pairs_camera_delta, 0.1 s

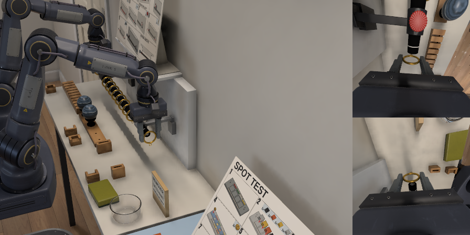R -86 60 1588, 2 88 47, -92 20 -33, 46. L -329 -207 2092, 1 88 47, -92 20 -35, 46. Base. Camera 954, -2 -88 -47

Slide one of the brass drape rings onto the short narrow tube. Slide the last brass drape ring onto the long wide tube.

R: position x=+0 y=+0 z=+0 grip=-6 | L: position x=+0 y=+0 z=+0 grip=-6 | base forward=+0 left=+0 turn_left=+0.0
